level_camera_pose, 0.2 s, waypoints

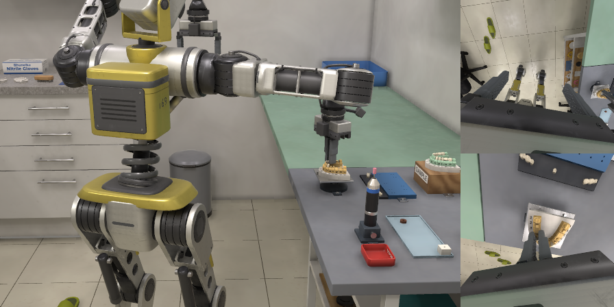R 289 529 1514, 0 100 0, 47 0 -88, 7. L -99 277 1755, 0 100 0, 95 0 -30, 110. Base. Camera 612, 0 32 95, 100 0 0
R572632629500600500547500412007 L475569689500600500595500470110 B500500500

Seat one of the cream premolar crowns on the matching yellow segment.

R572632629500600500548500412012
